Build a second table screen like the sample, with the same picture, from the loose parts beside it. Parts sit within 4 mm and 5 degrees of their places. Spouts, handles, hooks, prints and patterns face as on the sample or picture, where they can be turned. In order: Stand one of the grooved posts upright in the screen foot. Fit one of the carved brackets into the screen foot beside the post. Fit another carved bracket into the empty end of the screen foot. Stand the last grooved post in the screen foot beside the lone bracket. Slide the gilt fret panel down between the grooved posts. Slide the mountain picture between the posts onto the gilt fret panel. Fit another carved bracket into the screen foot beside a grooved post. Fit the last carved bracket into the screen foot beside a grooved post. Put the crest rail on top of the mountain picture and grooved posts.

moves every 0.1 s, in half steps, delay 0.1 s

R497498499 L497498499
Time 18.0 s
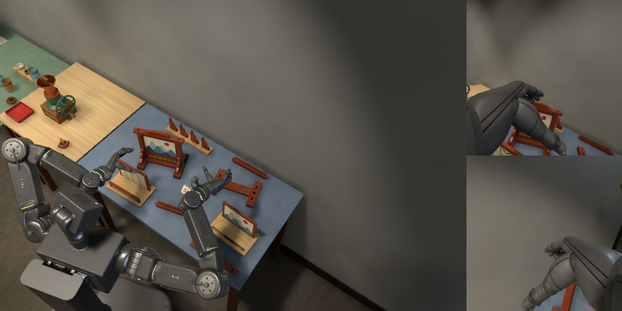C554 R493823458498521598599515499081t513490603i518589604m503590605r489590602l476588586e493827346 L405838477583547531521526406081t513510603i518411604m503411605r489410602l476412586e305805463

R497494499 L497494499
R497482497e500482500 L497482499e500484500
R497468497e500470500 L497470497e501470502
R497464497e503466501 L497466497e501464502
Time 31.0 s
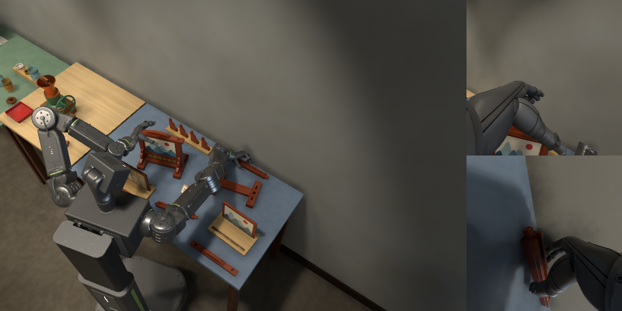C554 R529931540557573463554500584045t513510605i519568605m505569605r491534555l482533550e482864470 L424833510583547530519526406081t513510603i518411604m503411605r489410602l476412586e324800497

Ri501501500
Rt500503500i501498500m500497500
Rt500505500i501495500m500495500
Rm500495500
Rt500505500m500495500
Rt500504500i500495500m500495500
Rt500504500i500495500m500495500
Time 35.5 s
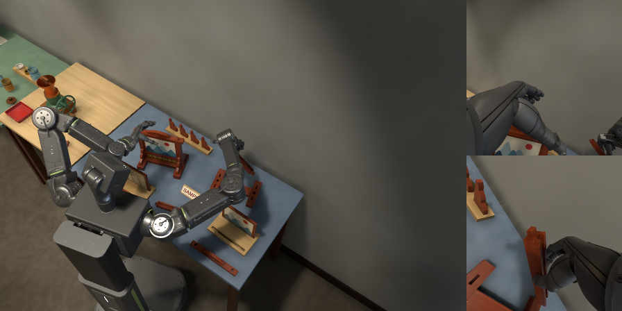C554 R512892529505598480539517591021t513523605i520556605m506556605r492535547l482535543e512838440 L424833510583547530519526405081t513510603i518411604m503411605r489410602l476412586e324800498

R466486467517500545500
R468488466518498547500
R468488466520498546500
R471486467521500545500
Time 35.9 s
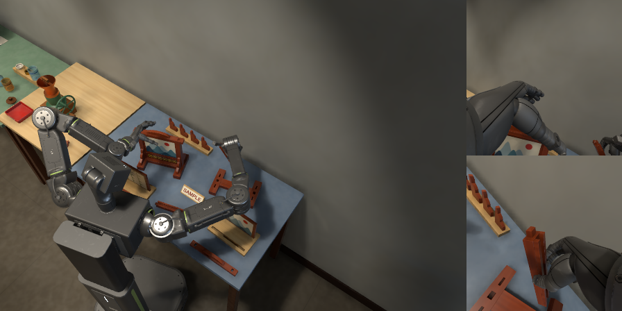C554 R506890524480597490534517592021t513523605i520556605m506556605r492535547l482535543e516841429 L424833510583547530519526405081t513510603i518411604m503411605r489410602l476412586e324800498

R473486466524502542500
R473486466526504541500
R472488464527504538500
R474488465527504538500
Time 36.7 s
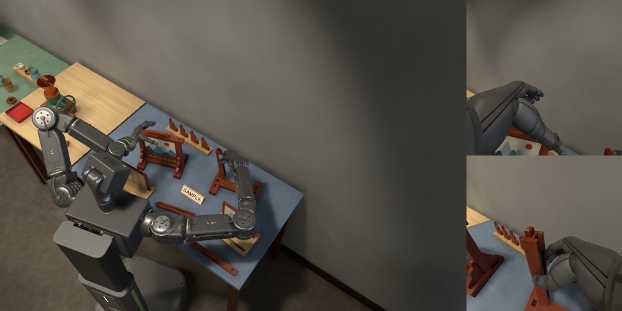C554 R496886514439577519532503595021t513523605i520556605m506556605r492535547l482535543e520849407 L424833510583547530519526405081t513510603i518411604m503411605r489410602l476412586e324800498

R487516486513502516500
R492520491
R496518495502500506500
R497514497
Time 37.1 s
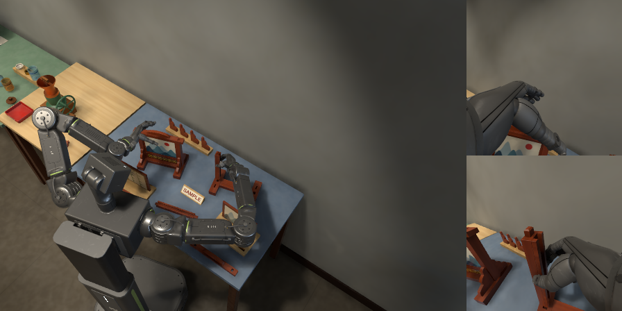C554 R494888512433570525534499594021t513523605i520556605m506556605r492535547l482535543e520851404 L424833510583547530519526406081t513510603i518411604m503411605r489410602l476412586e324800498

R497508499
hold
Rt503522492r500501500
hold
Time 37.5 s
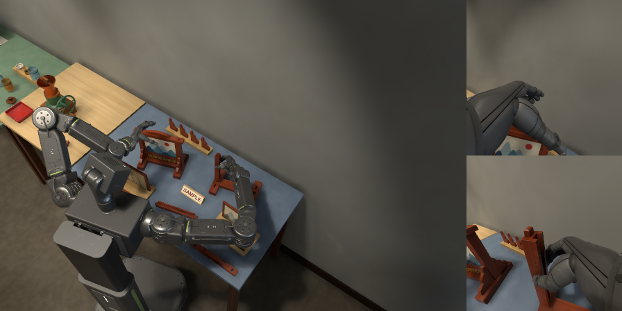C554 R494890512432569525534499594021t513523605i520556605m506556605r492536547l482535543e520851404 L424833510583547530519526406081t513510603i518411604m503411605r489410602l476412586e324800498

hold
R497500499499502498500
R497502499499504498500
R497506499
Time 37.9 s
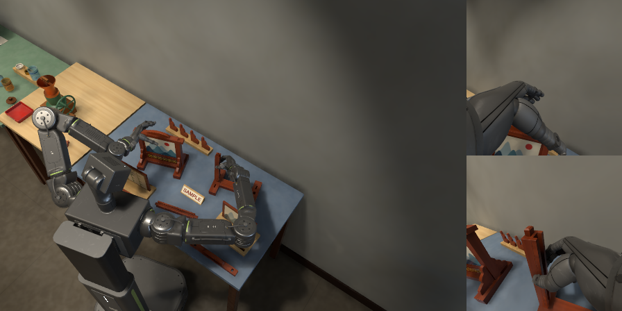C554 R494890512432569525534499594021t514523604i520556605m506556605r492536547l482535543e520851404 L424833510583547530519526406081t513510603i518411604m503411605r489410602l476412586e324800498

R497510499
R497512499
R497512499
R497512499
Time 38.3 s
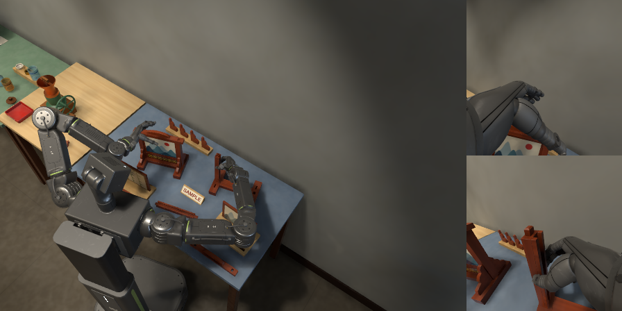C554 R494892512433569526535499594020t515523604i520556605m506556605r492536547l482535543e520851405 L424833510583547530519526406081t513510603i518411604m503411605r489410602l476412586e324800498

hold
hold
Rt499521493m498488495
hold
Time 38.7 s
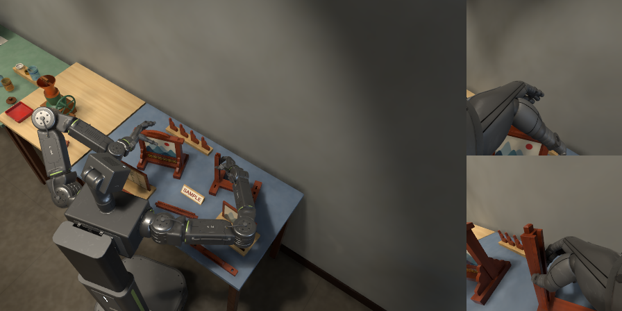C554 R494892512433569526535499594020t516523604i520557606m506556605r492536547l482535543e520851405 L424833510583547530519526406081t513510603i518411604m503411605r489410602l476412586e324800498

hold
hold
Rt497521493
hold
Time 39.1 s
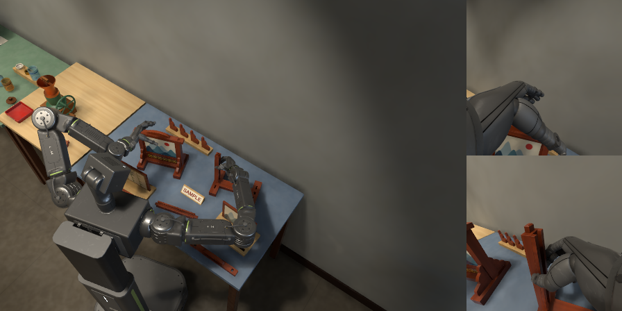C554 R494892512433569526535499594020t516523604i520557606m505555605r492536547l482535543e520851405 L424833510583547530519526406081t513510603i518411604m503411605r489410602l476412586e324800498

hold
hold
hold
Rt496521493i499488496
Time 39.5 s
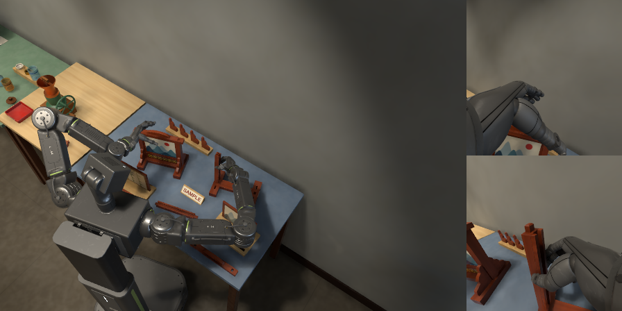C554 R494892512433569526535499594020t516523604i520557606m505555605r492536547l482535543e520851405 L424833510583547530519526406081t513510603i518411604m503411605r489410602l476412586e324800498

hold
R497504497
R497502499t495521493m500489496
R497498499502500499500
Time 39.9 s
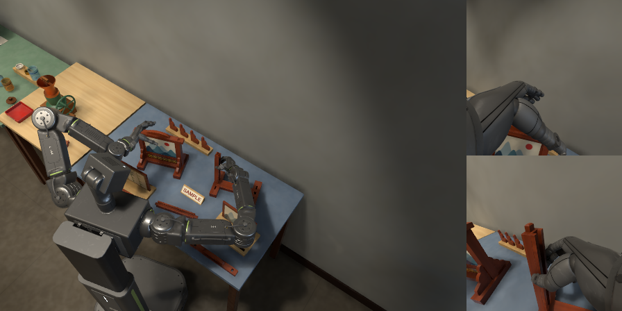C554 R494892512433569526535499594020t516523604i521557605m505555605r492536547l482535543e520851405 L424833510583547530519526406081t513510603i518411604m503411605r489410602l476412586e324800498

R497494499
R497492499
R497490499
hold
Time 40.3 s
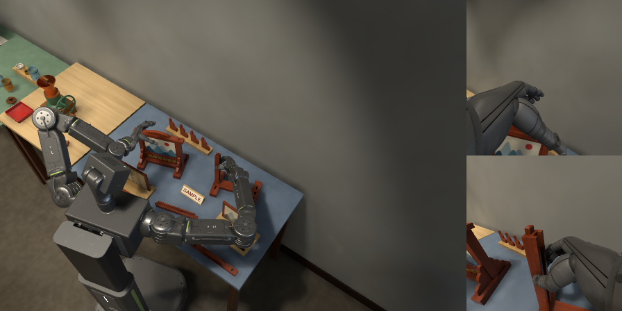C554 R494892512433569526535499594021t513523604i521556605m506556605r492536547l482535543e520851404 L424833510583547530519526406081t513510603i518411604m503411605r489410602l476412586e324800498

hold
Ri498491498m499488495
Rt503522493
hold
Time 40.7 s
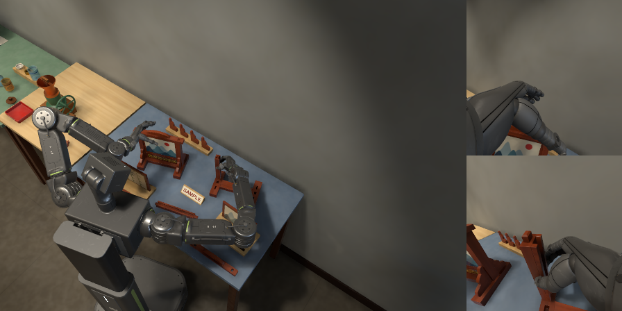C554 R494891512433569526535499594020t509523604i520555605m506556605r492536547l482535543e520851404 L424833510583547530519526406081t513510603i518411604m503411605r489410602l476412586e324800498

Rt505522493i499491497m499487494
R498498496497502499500
R498498494494502501500
R498498490489504500500
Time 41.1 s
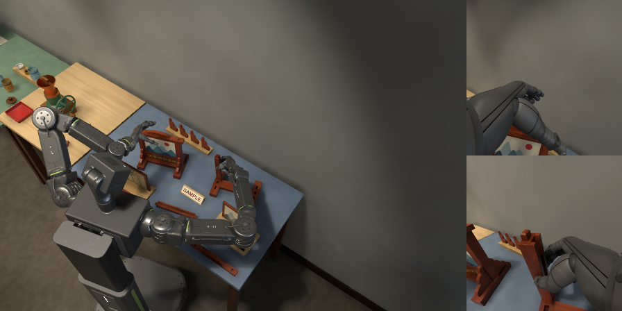C554 R494891512433570526536500593020t510522605i520555605m505556605r492536547l482535543e520851404 L424833510583547530519526406081t513510603i518411604m503411605r489410602l476412586e324800498

R496496486486504502500t505523492
R496500486486504502500
R498502490488502503500
R498506494
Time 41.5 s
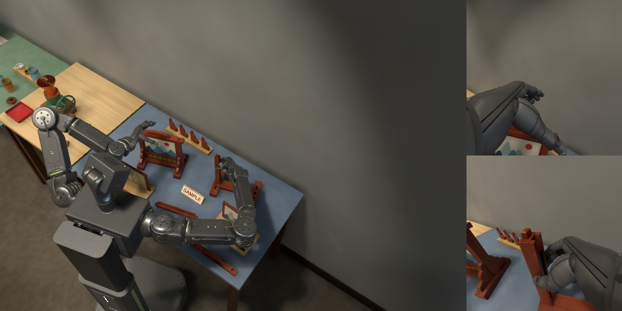C554 R494891510433571522538507592021t512522605i520555605m505556605r492536547l482535543e520850404 L424833510583547530519526406081t513510603i518411604m503411605r489410602l476412586e324800498

R497510497
R497512499
hold
hold
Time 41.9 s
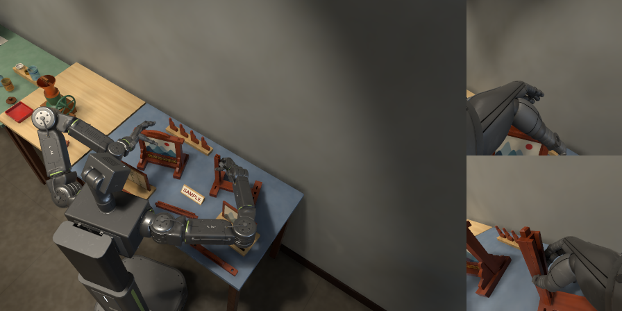C554 R494892510432570522538508592020t514522605i521555605m505555604r492536547l482535543e520850404 L424833510583547530519526406081t513510603i518411604m503411605r489410602l476412586e324800498

Rt500523492i498490497m499489496
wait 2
R497506497
R497502497
R497498499
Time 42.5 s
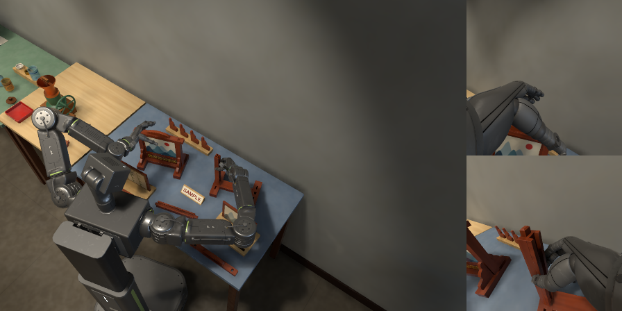C554 R494892510432570522538508592020t515522605i520555605m505555604r492536547l482535543e520850404 L424833510583547530519526406081t513510603i518411604m503411605r489410602l476412586e324800498

R499496498500500500500
R497494499
R497492499
hold
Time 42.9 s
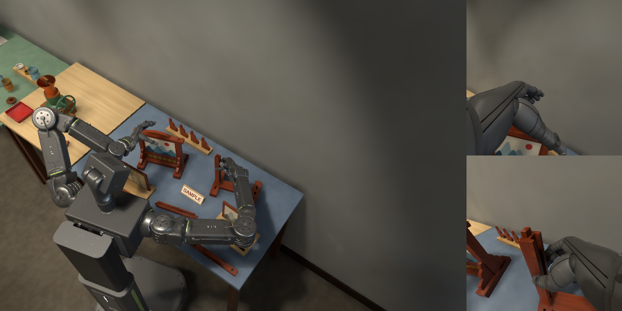C554 R494892510432570521538509592021t513522605i520555605m505555605r492536547l482535543e520850404 L424833510583547530519526406081t513510603i518411604m503411605r489410602l476412586e324800498

hold
hold
hold
R499498498506494499500
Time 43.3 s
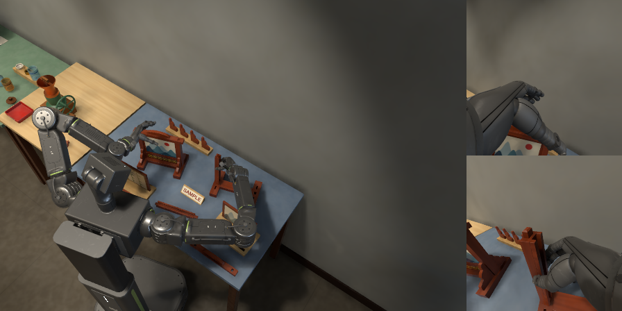C554 R494891510432570521538508592021t513522605i520555605m505555605r492536547l482535543e520850404 L424833510583547530519526406081t513510603i518411604m503411605r489410602l476412586e324800498

R499498498512486502500
R499500498512484502500
R499502498512486502500
R497508499507490501500
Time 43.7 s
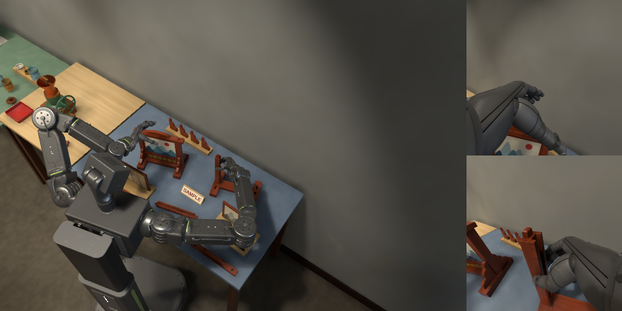C554 R494891510430569520532504595021t513522605i520555605m505555605r492536547l482535543e520851404 L424833510583547530519526406081t513510603i518411604m503411605r489410602l476412586e324800498

R497512497e501500506
hold
R497506499
R497506499
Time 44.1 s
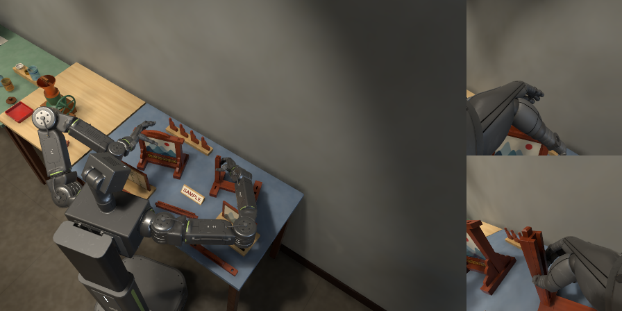C554 R494892510429568520528501596021t513522605i520555605m505555605r492536547l482535543e520851405 L424833510583547530519526406081t513510603i518411604m503411605r489410602l476412586e324800498

hold
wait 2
R497506499t501533485i498484494m500484493
R497510499t503541478i497479492m500480490
R497516499t503542477i497479491
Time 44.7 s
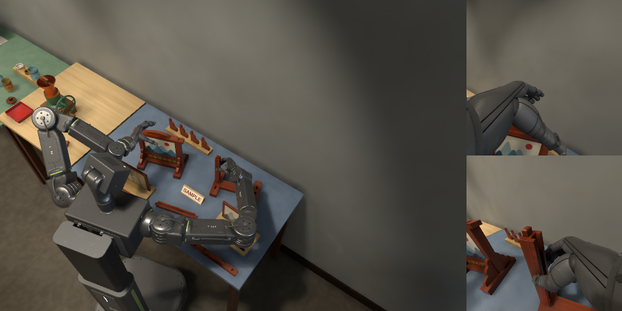C554 R494893510429568520528501596020t514523605i520555605m506555605r492536547l482535543e520851405 L424833510583547530519526406081t513510603i518411604m503411605r489410602l476412586e325800498

R499520498i496478491m497479490
R499524498
R499526498
R497530499
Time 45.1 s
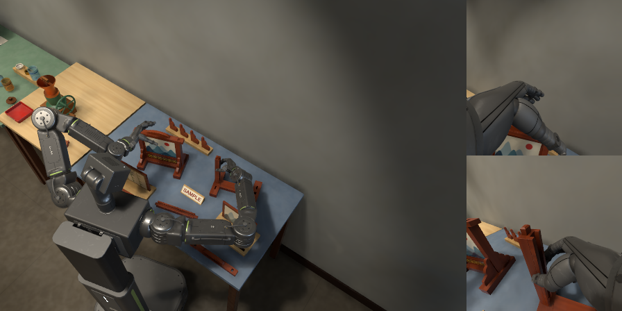C554 R494894510429568520528501596019t516523605i519555605m510555604r492536547l482535543e520852405 L424833510583547530519527406081t513510603i518411604m503411605r489410602l476412586e325800498

R497532499499498498500t503542475i498479491
R497534497
R498534496
hold
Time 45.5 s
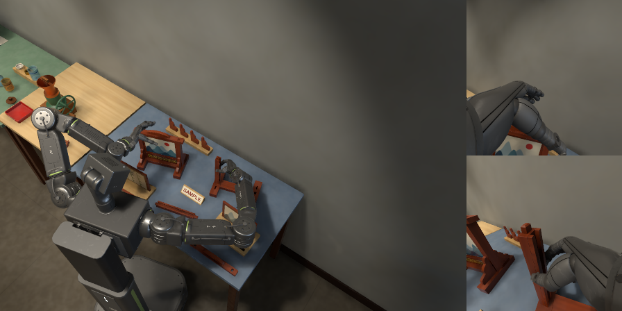C554 R495897510429568520528500596019t518524604i518555605m509555605r492536547l482535543e520853406 L424833510583547530519526406081t513510603i518411604m503411605r489410602l476412586e325800498

R497524497
R495520498
R495514498
R495506498
